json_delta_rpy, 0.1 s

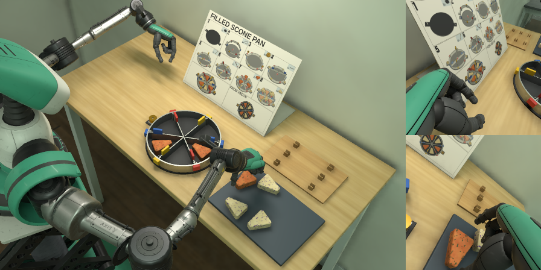R 599 -285 934, 8 2 -100, 97 21 8, 61, tips 15 -5 125, 15 98 126, 7 43 74, -10 40 65, -21 39 59. L 616 283 983, -31 -60 -74, -90 44 2, 9, tips 15 -30 124, 16 -64 125, 6 -43 74, -10 -40 66, -21 -39 60. Base. Camera 64 -899 2002, 35 57 -75, 86 -51 1

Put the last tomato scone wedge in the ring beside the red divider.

{"right": {"position": {"x": -0.2, "y": 0.1, "z": -5.7}, "rotation": {"roll": 0.0, "pitch": 0.0, "yaw": -0.4}, "grip": 0.57}}
